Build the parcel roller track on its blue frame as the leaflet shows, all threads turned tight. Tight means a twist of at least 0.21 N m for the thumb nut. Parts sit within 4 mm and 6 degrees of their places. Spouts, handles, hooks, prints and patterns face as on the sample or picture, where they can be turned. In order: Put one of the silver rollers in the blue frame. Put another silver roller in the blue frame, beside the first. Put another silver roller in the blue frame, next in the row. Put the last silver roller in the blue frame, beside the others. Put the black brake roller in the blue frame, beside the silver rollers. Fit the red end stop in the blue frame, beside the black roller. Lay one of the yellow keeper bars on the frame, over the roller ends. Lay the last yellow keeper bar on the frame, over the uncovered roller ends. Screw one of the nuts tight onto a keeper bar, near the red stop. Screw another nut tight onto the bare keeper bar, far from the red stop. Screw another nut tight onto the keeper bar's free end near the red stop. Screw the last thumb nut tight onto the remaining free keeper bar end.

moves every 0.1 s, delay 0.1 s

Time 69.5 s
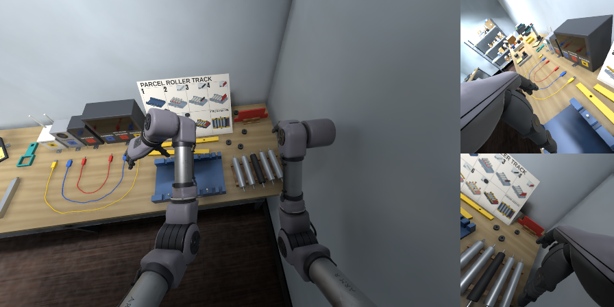C560 R549642343500600500486500599096t515488623i526605624m505606625r484606622l460602603e548643257 L427642329500600501600500505096t515512623i526395624m505394625r484394622l460398603e467628257 E492560

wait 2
Rr501490501l500498501
Rr504458494l505476507
Rr505437467l511447495
Rr503451447l512441467
Rr501480455l507464454
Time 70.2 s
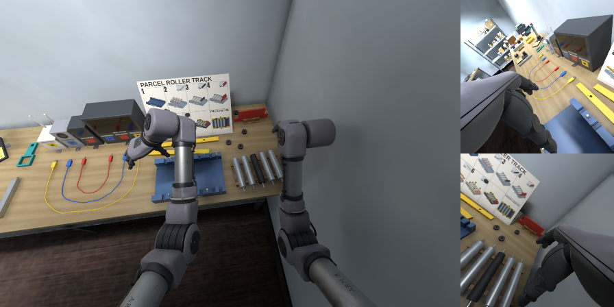C560 R549642343500600500486500599096t515488623i526605624m505606625r488560612l467572609e548643257 L427642329500600501600500505096t515512623i526395624m505394625r484394622l460398603e467628257 E492560

Rl501491467
Rr500501493l499502486
Rr500500498l500501494
L495503497499499501500
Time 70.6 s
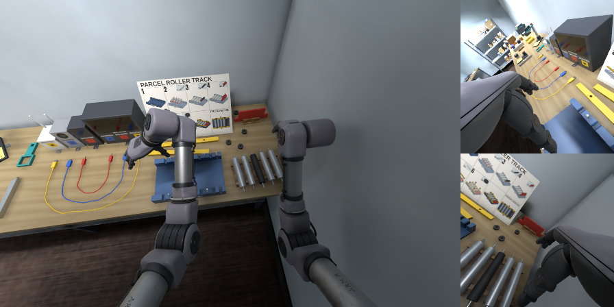C560 R549642343500600500486500599096t515488623i526605624m505606625r489540567l473538563e548643257 L427642329500600501600500505096t515512623i526395624m505394625r484394622l460398603e467628257 E492560

L486508493498498502500
L475514486497496503500
L465518479496495505500
L460520475495495506500
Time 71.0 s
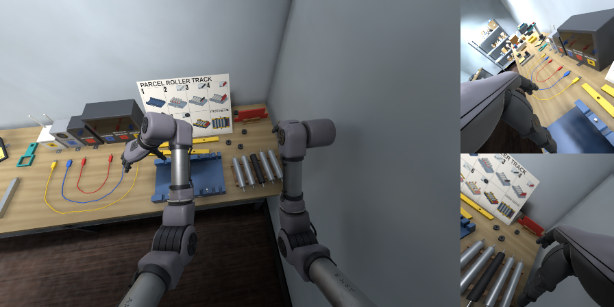C560 R549642343500600500486500599096t515488623i526605624m505606625r489540566l473537560e548643257 L422646326497600498600503508096t515512623i526395624m505394625r484394622l460398603e464630256 E492560

L457521472494494507500
L456519470494494508500
L457517469494494508500
L458514468494495508500
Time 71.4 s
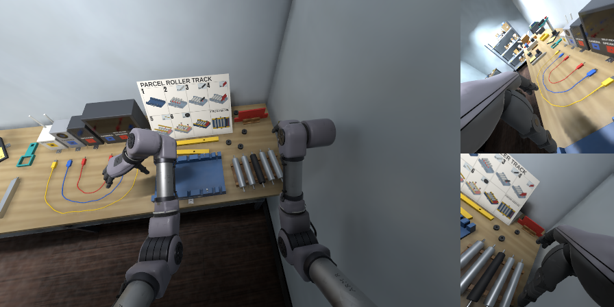C560 R549642343500600500486500599096t515488623i526605624m505606625r489540566l473537560e548643257 L404654314488599490598513516096t515512623i526395624m505394625r484394622l460398603e453638249 E492560

L458513467494495508500
L459510466494495508500
L460508466494495508500
L463505468494496508500
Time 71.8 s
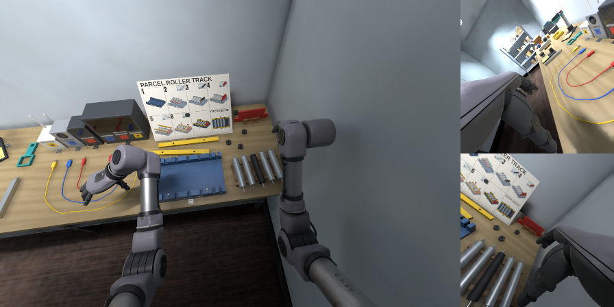C560 R549642343500600500486500599096t515488623i526605624m505606625r489540566l473537560e548643257 L386659300478596480594526521096t515512623i526395624m505394625r484394622l460398603e442643240 E492560

L464504468494496508500
L470502472494497507500
L478500479496498506500
L488499488498499504500
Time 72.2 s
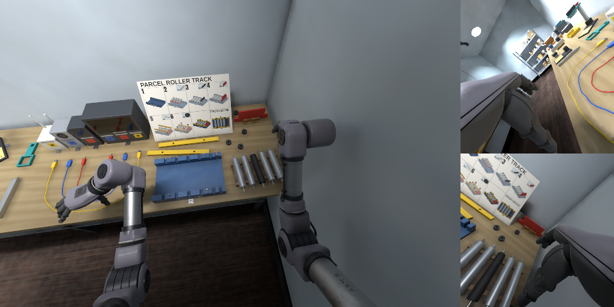C560 R549642343500600500486500599096t515488623i526605624m505606625r489540566l473537560e548643257 L371661287470591471590537524096t515512623i526395624m505394625r484394622l460398603e432646231 E492560

L495500495
L499500499
hold
hold
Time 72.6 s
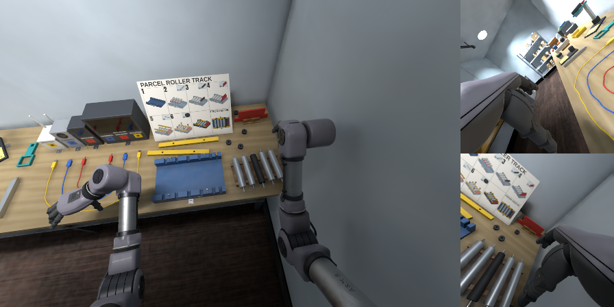C560 R549642343500600500486500599096t515488623i526605624m505606625r489540566l473537560e548643257 L368660283467589469588541524096t515512623i526395624m505394625r484394622l460398603e429647229 E492560

R500498500 L500498500
R500493500e500493500 L500493500e500493501
R500486500e500485500 L500486500e500485500
R500479500e500479500 L500480501e500479500
R500475500e500477502 L500475500e500477501
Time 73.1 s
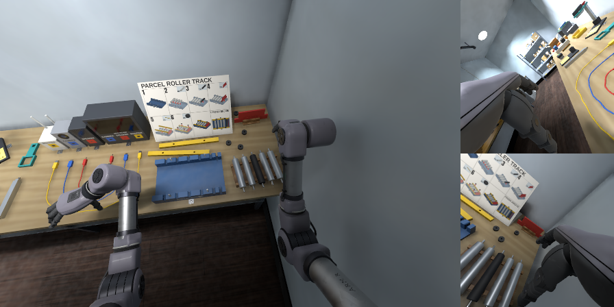C560 R548639344500600500487500599096t515488623i526605624m505606625r489540566l473537560e547640257 L367657286466589470588541523096t515512623i526395624m505394625r484394622l460398603e428644231 E492560

R500473500e499476503 L500473500e499477501
R500476500e500477502 L500476500e499478501
R500478500e500479500 L500479500e500479500
R500479500e500479500 L500479500e500479500
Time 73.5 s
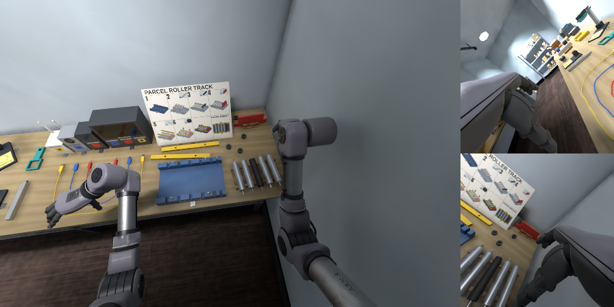C560 R551640345500600500485500599096t515488623i526605624m505606625r489540566l473537560e551642259 L370658284467589469588541524096t515512623i526395624m505394625r484394622l460398603e432646230 E492560

R500478500e500478500 L500478500e500478500
R500478501e500478500 L500477500e500478500
R500478500e500478500 L500478500e500478500
R500479500e500479500 L500480500e500479500
